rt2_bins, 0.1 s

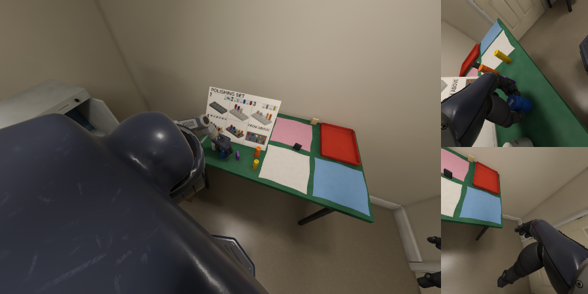R 461 -239 310, 0 0 -100, 100 0 0, 96, tips 15 -12 123, 21 106 124, 4 106 125, -13 107 122, -28 104 102. L 400 442 43, 12 7 -99, -50 86 0, 30, tips 15 -23 125, 24 -68 126, 6 -68 126, -10 -40 66, -21 -39 60. Base. Head 52 52. Camera 79 60 738, 38 48 -79, 79 -62 0

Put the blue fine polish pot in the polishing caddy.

0 128 128 128 128 128 128 0 128 128 128 128 128 128 128 128 128 128 128 128 128 128 128 128 128 128 128 128 128 215 128 128 128 128 129 128 128 128 128 128 128 128 128 128 128 128 128 128 128 128
